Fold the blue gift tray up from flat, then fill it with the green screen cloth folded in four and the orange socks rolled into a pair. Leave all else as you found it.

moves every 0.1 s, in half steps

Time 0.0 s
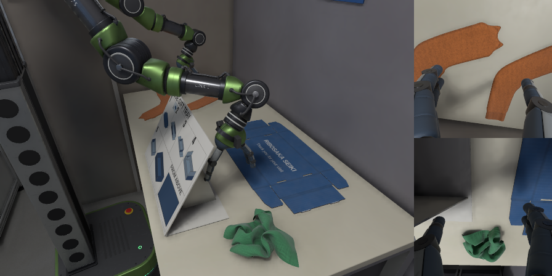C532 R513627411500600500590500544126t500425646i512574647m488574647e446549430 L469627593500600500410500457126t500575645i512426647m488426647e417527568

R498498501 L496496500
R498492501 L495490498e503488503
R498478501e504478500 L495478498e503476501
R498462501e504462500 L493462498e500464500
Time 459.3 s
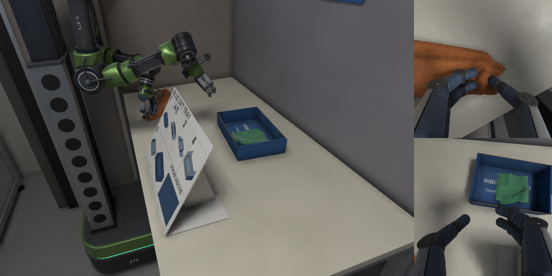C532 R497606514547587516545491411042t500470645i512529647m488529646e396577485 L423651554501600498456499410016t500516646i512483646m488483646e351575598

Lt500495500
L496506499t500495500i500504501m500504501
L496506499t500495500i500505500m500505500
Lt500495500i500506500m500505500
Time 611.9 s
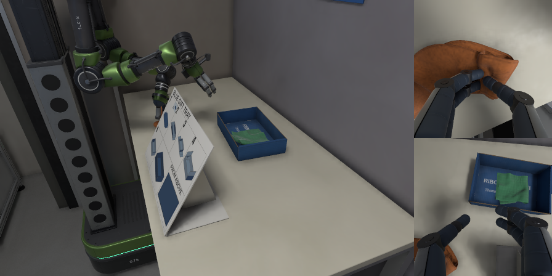C532 R497606514547587516545491411042t500470645i512529647m488529646e395577485 L444650532498600495466494406000t500509643i512492645m488491646e375578589

Li500498501
Li500498501
hold
hold
L498500500489500504500t500503501i500497501m500497501
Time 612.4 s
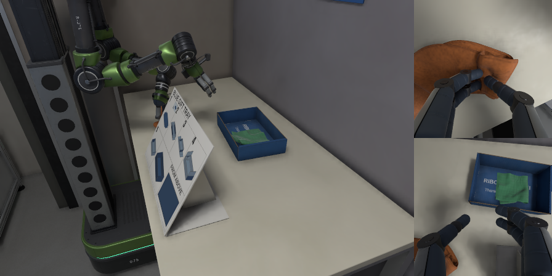C532 R497606514547587516545491411042t500470645i512529647m488529646e395577485 L444650532498600494466493406003t500510645i512491646m488491646e375578589

L498498500478500508500t500512501i500488501m500489501
L498496500465500513500t500521501i500479501m500479501
L498496502458500515500t500522500i500478500m500478500
L500494502453500517500t500519500
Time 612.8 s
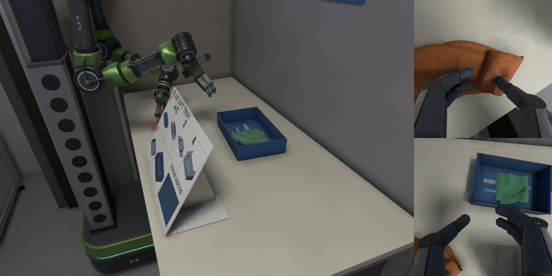C532 R497606514547587516545491411042t500470645i512529647m488529646e395577485 L443649531491597476467475409042t500530646i512472647m488472647e376578589

L499494504453500517500i500490499m500490499
L499494504453500517500t500503500i500493500m500493500
L499494504456500515500t500499500i500494501m500494500
L498494502465500513500i500495501m500495500
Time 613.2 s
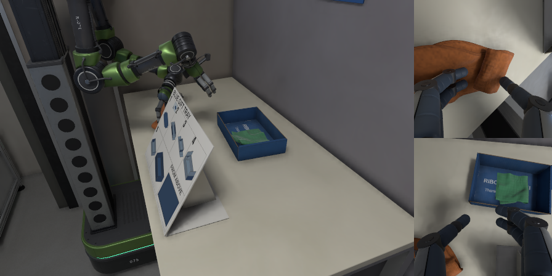C532 R497606514547587516545491411042t500470645i512529647m488529646e395577485 L443648531483587454470451418053t500536646i512467646m488466646e379577589

L497496497476500509500i500495501m500495500
L495496493t500499500m500496501
L496498491498500502500
L494498490506500499500
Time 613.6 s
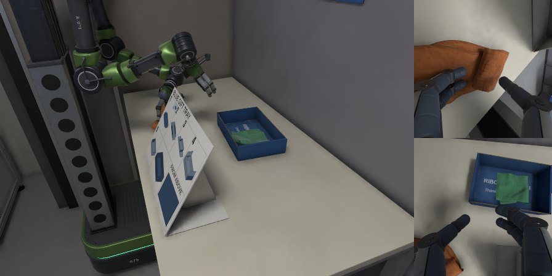C532 R497606514547587516545491411042t500470645i512529647m488529646e395577485 L443647530481583447472444422054t500536646i512465646m488464646e381577589

L492498488513500497500i500498501
L492500488515500495500m500499501
L493500486518500494500i500500501m500500501
L493500486518500494500m500501500
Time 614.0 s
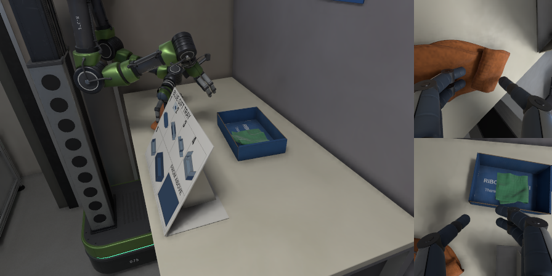C532 R497606514547587516545491411042t500470645i512529647m488529646e395577485 L443647529483588455470452418055t500535646i512463647m488463647e379577589

L493498486518500494500i500501500m500502500
L494500489518500494500
L494498489518500492500i500502499m500502500
L496500491518500492500
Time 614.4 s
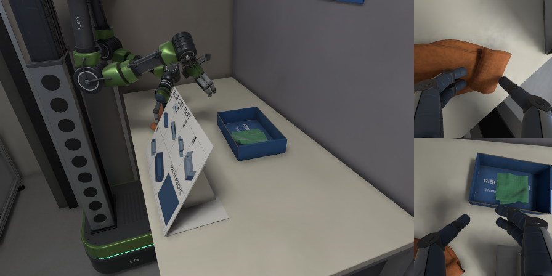C532 R497606514547587516545491411042t500470645i512529647m488529646e395577485 L442647527486592464469461413054t500535646i512465647m488465647e377578589

L495502493516500491500
L497502495513500495500
L497502497509500496500
hold
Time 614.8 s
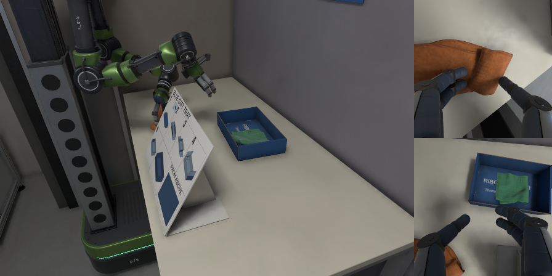C532 R497606514547587516545491411042t500470645i512529647m488529646e395577485 L442647526489595470467468411053t500535646i512466647m488465647e376578589

hold
L498500502502500500500
hold
hold
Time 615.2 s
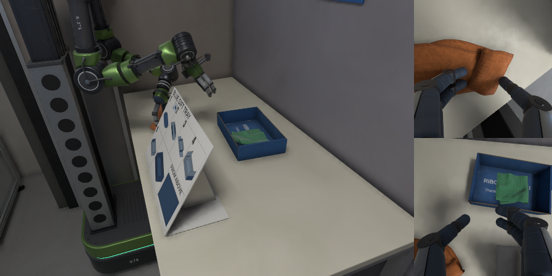C532 R497606514547587516545491411042t500470645i512529647m488529646e395577485 L442647526489595471467469411053t500535646i512466647m488465647e376578589

hold
L500496500489500504500t500504500i500496500m500496500
L500492502478500508500t500507500i500493500m500494500
L500488500469500510500i500494500
L500488500469500510500
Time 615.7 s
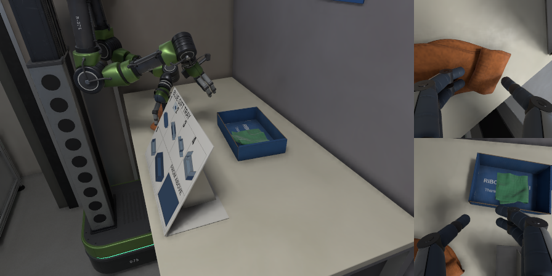C532 R497606514547587516545491411042t500470645i512529647m488529646e395577485 L442647526487593466468463413061t500540646i512462647m488462647e377578589

L499488494476500507500
L496490489485500505500
L497494485496500501500
L496498483504500499500
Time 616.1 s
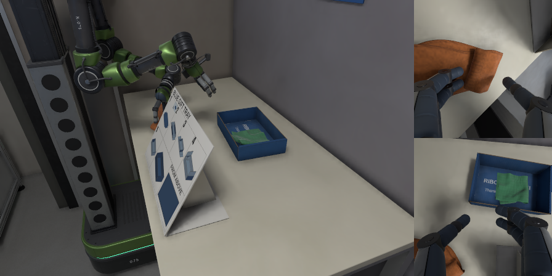C532 R497606514547587516545491411042t500470645i512529647m488529646e395577485 L442645525483587454470451418066t500542646i512460646m488460647e378578589

L498504481513500495500
L496506481522500492500
L494510482531500488500
L493512484538500486500
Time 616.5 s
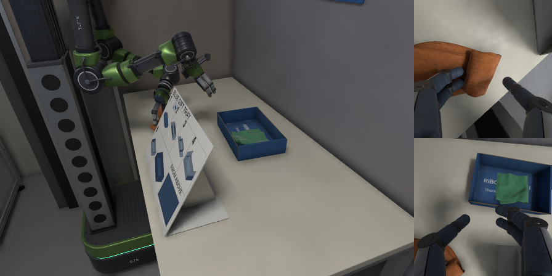C532 R497606514547587516545491411042t500470645i512529647m488529646e395577485 L441646522486592463469460414066t500542646i512460646m488460647e378578588

L493514486540500484500
L495514487542500485500
L494516489542500485500
L496516491540500484500
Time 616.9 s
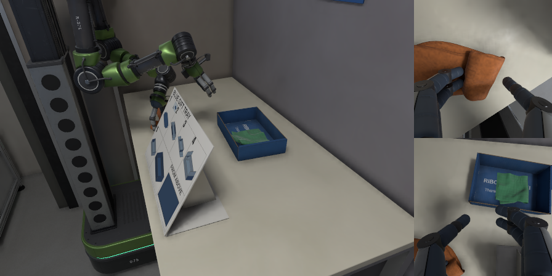C532 R497606514547587516545491411042t500470645i512529647m488529646e395577485 L441649521493599485466483407066t500542646i512459646m488460647e377578587

L497514493534500487500
L497510495527500489500
L497506497518500494500
L496504499m500499499
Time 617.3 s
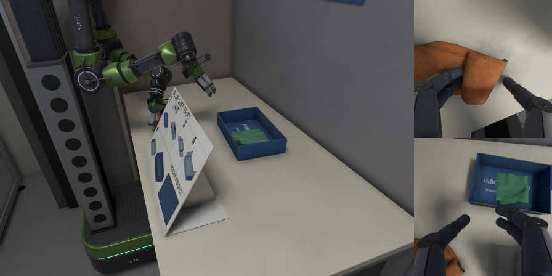C532 R497606514547587516545491411042t500470645i512529647m488529646e395577485 L441651520500600501466501406066t500542646i512460646m488460647e379577586

hold
hold
hold
L500500502t500496500i500504500m500504500
L501502504t500488500i500512500m500512500
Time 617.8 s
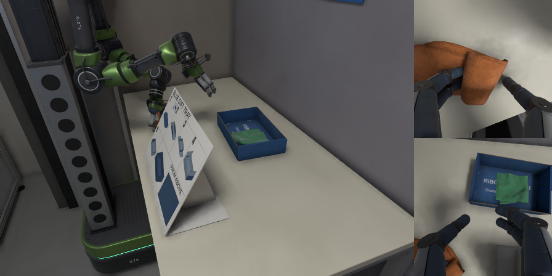C532 R497606514547587516545491411042t500470645i512529647m488529646e395577485 L441651520500600503466503406063t500540646i512461646m488461646e379577586

L501502506t500488500i500512500
L500500508t500488500i500512500m500512500
L500500508t500489500i500512500m500511500
L500500510t500496499i500503500m500502500
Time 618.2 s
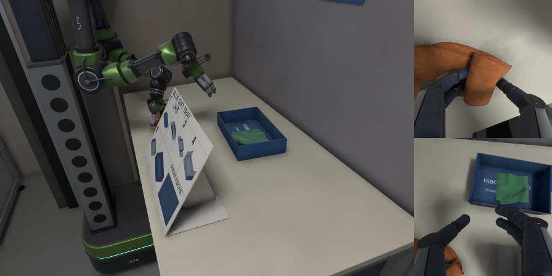C532 R497606514547587516545491411042t500470645i512529647m488529646e395577485 L441651521500600503466503406035t500526646i512475647m488474646e379577586

L500500508t500490497i500507498m500507498
L500500508t500485495i500511497m500511497
L500500508t500485495i500511497m500512497
L500500510i500509498
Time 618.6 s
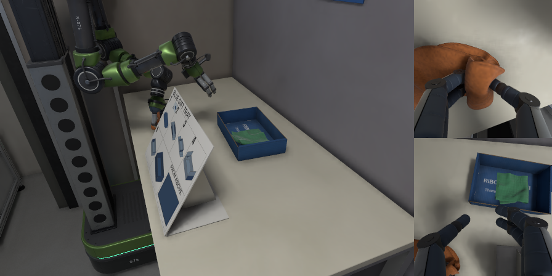C532 R497606514547587516545491411042t500470645i512529647m488529646e395577485 L442651522500600503465502406012t500512641i512484644m488483644e378577586

L502500511500500498500t500495499i500506499m500506499
L502500511t500499501i500502500m500502500
L502500509t500502502i500499501m500500501
L500500508t500502502i500499501m500499501
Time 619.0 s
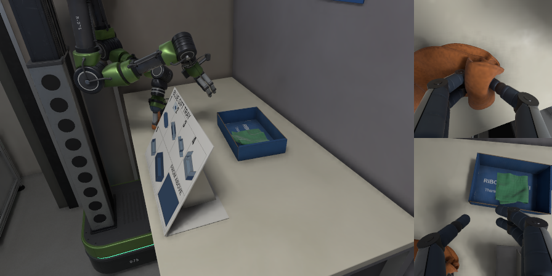C532 R497606514547587516545491411042t500470645i512529647m488529646e395577485 L442651524501600503466503406012t500513643i512485645m488484644e378577586

L501500506502500500500t500503502i500498502m500499502
L499500506m500499501
Lt500502501m500499501
hold
Lt500501501
hold
Li500499501
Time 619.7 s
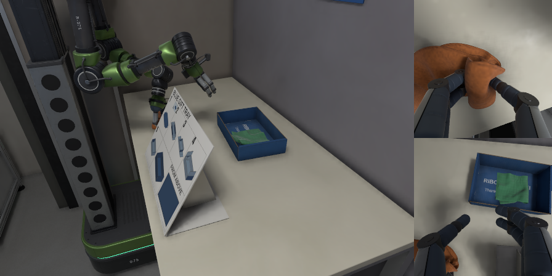C532 R497606514547587516545491411042t500470645i512529647m488529646e395577485 L442651525501600504466504406017t500517645i512484646m488483646e378577586

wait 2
L500500502502500498500t500502500i500498500m500498501
L499498504505500497500t500507501i500492501m500493501
L501498506507500497500t500514501i500486501m500487501
L501496506509500496500t500514500i500485500m500487500
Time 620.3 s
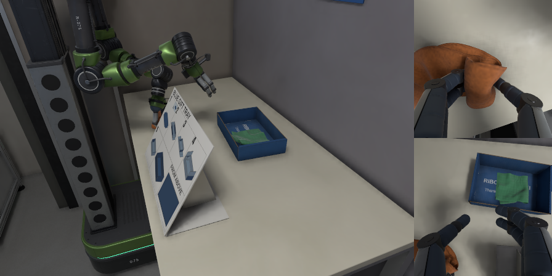C532 R497606514547587516545491411042t500470645i512529647m488529646e395577485 L443651525502600506465506406034t500526646i512476647m488475647e378577586

L501496506511500496500i500487500m500488500
L501494506511500494500i500491500m500493500
L501494506513500495500i500497500m500498500
L501494506516500493500i500501500
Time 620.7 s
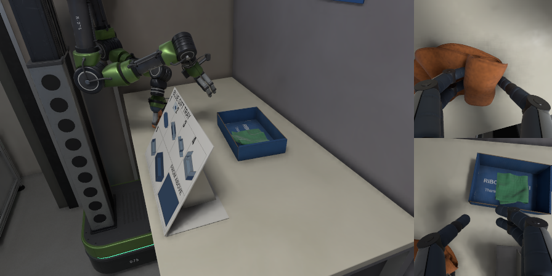C532 R497606514547587516545491411042t500470645i512529647m488529646e395577485 L443651526504599511466512407049t500533645i512466647m488467647e378577586

L499494504520500494500
L499492504522500492500
L498490502527500489500
L498488500531500488500
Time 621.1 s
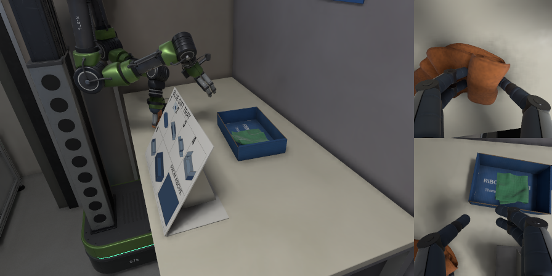C532 R497606514547587516545491411042t500470645i512529647m488529646e395577485 L443650527508597523466524409049t500533645i512468647m488467647e379577585

L497488497536500485500
L495488495540500486500
L496488491540500486500
L496488489538500486500
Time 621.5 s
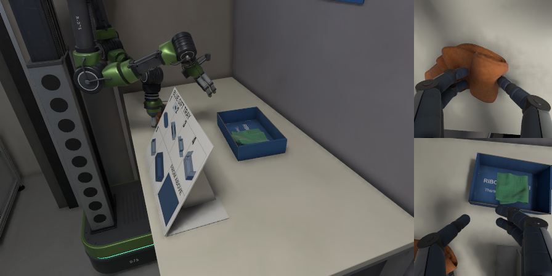C532 R497606514547587516545491411042t500470645i512529647m488529646e395577485 L443648527515589544469546417049t500533645i512468647m488467647e382577581

L496490491531500488500
L495492493525500489500
L495494497516500493500
hold
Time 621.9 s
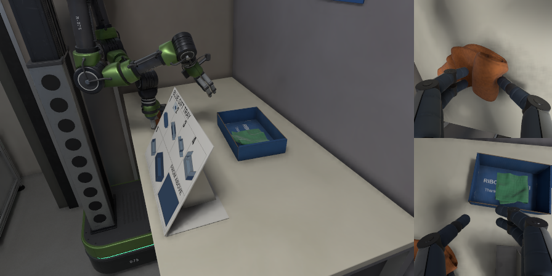C532 R497606514547587516545491411042t500470645i512529647m488529646e395577485 L443646526520581555472558424049t500533645i512468647m488467647e384576576

hold
L498500502
hold
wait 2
L498502500498500502500t500496500i500505500m500504500
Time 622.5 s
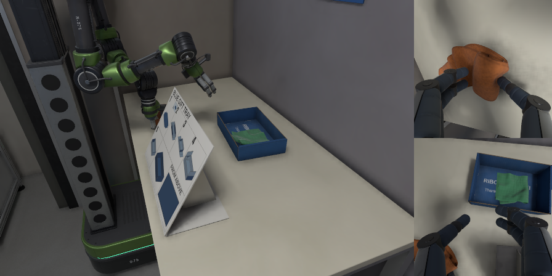C532 R497606514547587516545491411042t500470645i512529647m488529646e395577485 L443646526520581556472559424048t500533645i512468647m488468647e384576575

L496504499496500501500t500495500m500505500
L497506497495500503500t500495500i500505500m500505500
L495506497493500503500t500495500i500505500m500505500
L497506497t500495500i500505500m500505500
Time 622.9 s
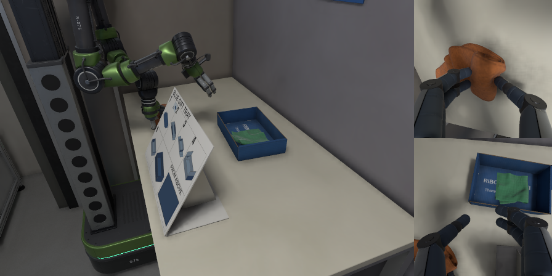C532 R497606514547587516545491411042t500470645i512529647m488529646e395577485 L443647525519582553471557423036t500527645i512474647m488473647e384576576

L497506497494500501500t500495500i500505500m500505500
L497506497494500501500t500495500i500505500m500505500
L497506497493500503500t500495500i500505500m500505500
L496506499493500503500t500495500i500505500m500505500
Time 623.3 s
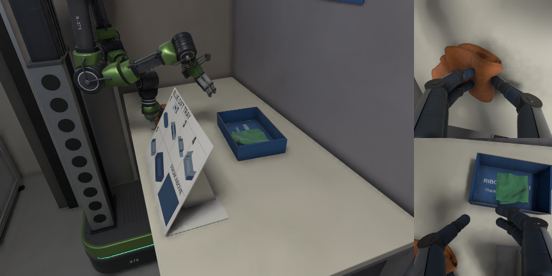C532 R497606514547587516545491411042t500470645i512529647m488529646e395577485 L442648525518584551471554421025t500521645i512480647m488479647e384576576

L496504499493500503500t500495500i500505500m500505500
L496504499t500495500i500505500m500505500
L497504497494500501500t500495500i500506500m500505500
L497504497494500501500t500495500i500506500m500505500
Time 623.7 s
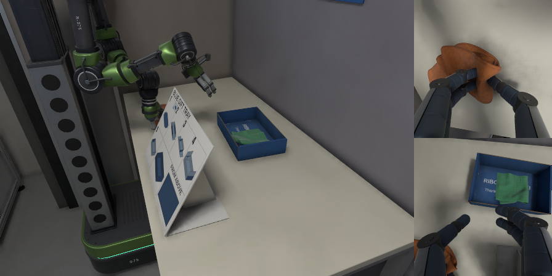C532 R497606514547587516545491411042t500470645i512529647m488529646e395577485 L442649524517586548470551419014t500516646i512485647m488484647e383576577

L497504497493500503500t500495500i500506500m500505500
L498504498493500503500t500495500i500506500m500505500
L498504498493500503500t500494500i500506500m500506500
L498502500493500503500t500494499i500507499m500506499
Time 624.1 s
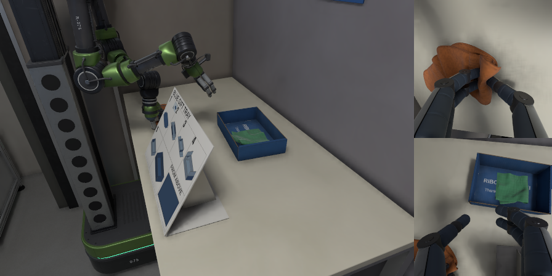C532 R497606514547587516545491411042t500470645i512529647m488529646e395577485 L442650524516588545469548418007t500512647i512489648m488488648e383576577

Lt500495499i500508498m500507499
L498500502496500501500t500498499i500504498m500507499
Lm500507499
Lt500492497i500508497m500505498
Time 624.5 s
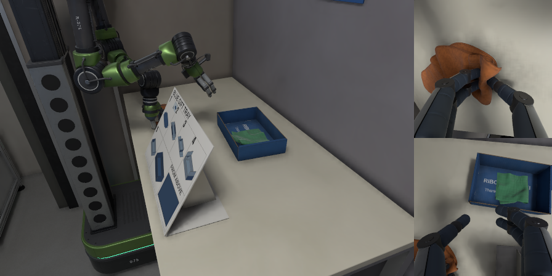C532 R497606514547587516545491411042t500470645i512529647m488529646e395577485 L442650524515589543469546417007t500513647i512489648m488491648e383576578

Lt500486495i500511496m500508496
Lt500482492i500514494m500511494
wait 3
L499498504496500501500
L499496504491498502500
L500492508480498506500
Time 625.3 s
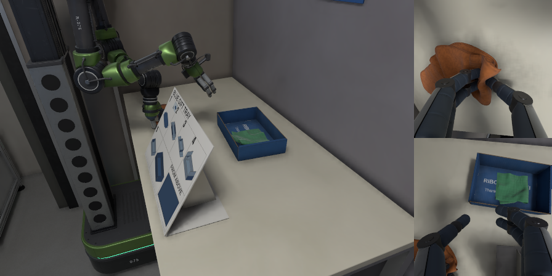C532 R497606514547587516545491411042t500470645i512529647m488529646e395577485 L442650524515590542469544416004t500511646i512490648m488490647e383576579

L501488513471498510500
L503484515465498513500
L504480517460498514500
L504482519460496514500
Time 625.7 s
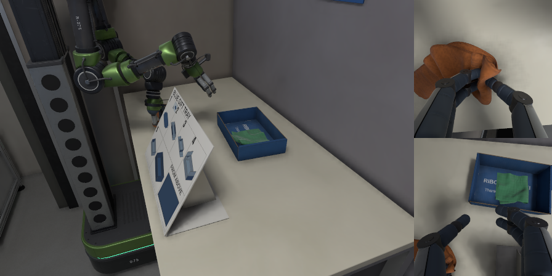C532 R497606514547587516545491411042t500470645i512529647m488529646e395577485 L443648525509596526468528409004t500511646i512490647m488490647e380577584

L504482519458494514500
L504486519459494512500
L504488519459492512500
L504488519459492512500
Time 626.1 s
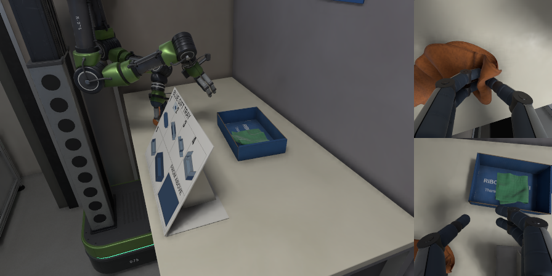C532 R497606514547587516545491411042t500470645i512529647m488529646e395577485 L443646528502600507469508405004t500511646i512491647m488490647e376578588

L506490522459492512500
L506490522459492512500
L506494522459490512500
L505498524459490510500
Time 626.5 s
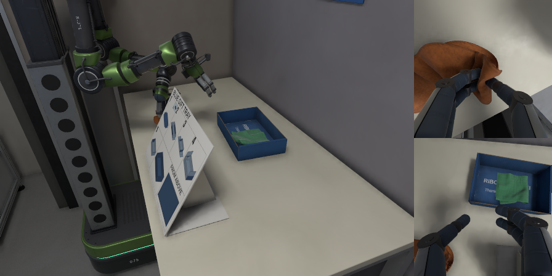C532 R497606514547587516545491411042t500470645i512529647m488529646e395577485 L444644531495598482474482405004t500511646i512491647m488490647e373578590

L503502523459488510500
L503504525458488507500
L503504525458488507500
L505508526458488507500
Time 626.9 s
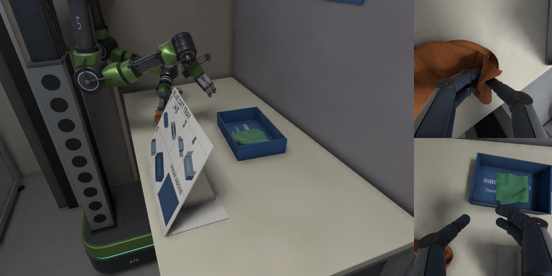C532 R497606514547587516545491411042t500470645i512529647m488529646e395577485 L445645534492591460481459410003t500511646i512491647m488491647e372578590

L504510528459488508500
L504514528459488508500
L502514527462488506500
L502514521469490503500
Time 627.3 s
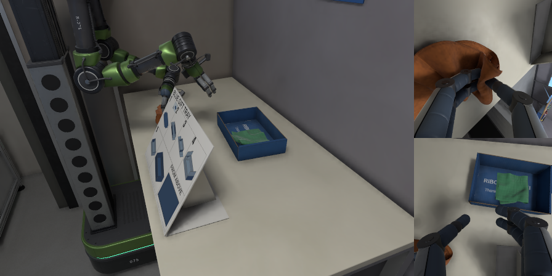C532 R497606514547587516545491411042t500470645i512529647m488529646e395577485 L446646537491582443488442419003t500511646i512491647m488491647e374578590

L501510516477492501500
hold
L499502504494498501500
hold
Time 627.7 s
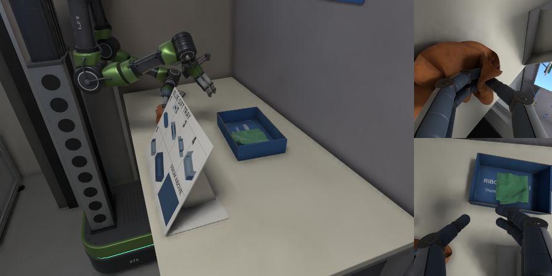C532 R497606514547587516545491411042t500470645i512529647m488529646e395577485 L446648539493574433492433427003t500511646i512491647m488491647e376578590

hold
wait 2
L498502500
hold
L499504496
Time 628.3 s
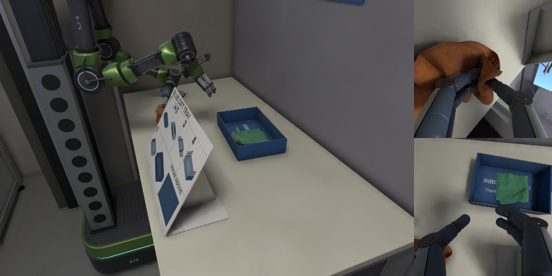C532 R497606514547587516545491411042t500470645i512529647m488529646e395577485 L446648539492573433492432427003t500511646i512491647m488491647e376578590

L497504493
L497502487
L497502485
L498500483
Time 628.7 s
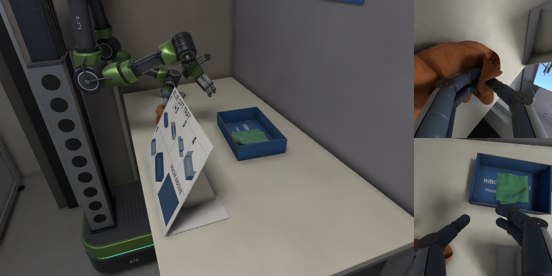C532 R497606514547587516545491411042t500470645i512529647m488529646e395577485 L446648538492573433492432427003t500511646i512491647m488491647e376578590

L498500481
L498500481
L498500483
L497500487
